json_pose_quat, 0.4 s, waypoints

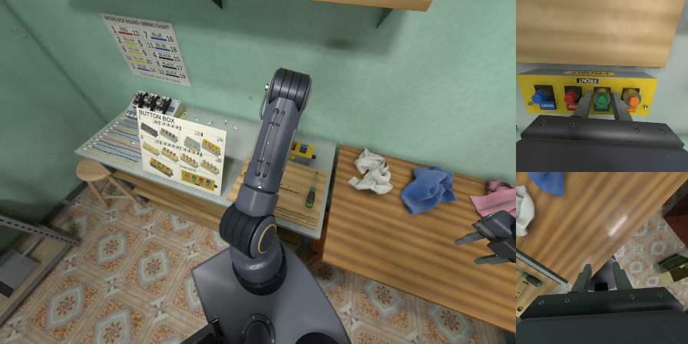R 523 -117 1037, 0 0 -100, -8 -100 0, 39. L 436 561 859, 0 0 -100, -59 81 0, 37. Base. Head 60 55. Camera 9 64 1532, 29 49 -82, 86 -50 0
{"right": {"position": [0.523, -0.117, 1.037], "rotation": [0.001, -0.999, 0.038, 0.000], "gripper": 0.039}, "left": {"position": [0.436, 0.561, 0.859], "rotation": [0.002, 0.311, -0.950, -0.001], "gripper": 0.037}, "base": [0.000, 0.000, 0.000], "head": [1.043, 0.964]}

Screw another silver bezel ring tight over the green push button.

{"right": {"position": [0.523, -0.117, 1.036]}, "left": {"rotation": [0.002, 0.336, -0.942, -0.001], "gripper": 0.000}}
